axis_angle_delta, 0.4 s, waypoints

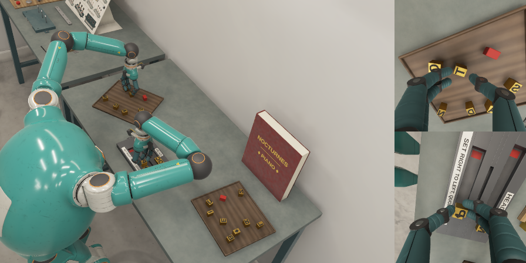R 349 -39 59, 1 0 -100, 95 31 1, 16, tips 0 -18 145, 12 12 145, -12 18 147. L 539 387 47, -1 0 -100, 10 -99 0, 31, tips 0 25 146, 12 -23 147, -12 -24 147. Base. Camera -229 -929 1336, 49 51 -71, 79 -59 12

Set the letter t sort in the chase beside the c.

right position: 0.0 -0.2 -1.4; gripper: 0.1; thumb: 0.0 0.7 -0.2; index: 0.0 0.0 0.0; middle: 0.0 -1.0 -0.4
left position: 0.0 0.0 -1.3; gripper: 3.1; thumb: 0.0 0.0 0.0; index: 0.0 0.0 0.0; middle: 0.0 0.0 0.0
base: 0.0 0.0 0.0
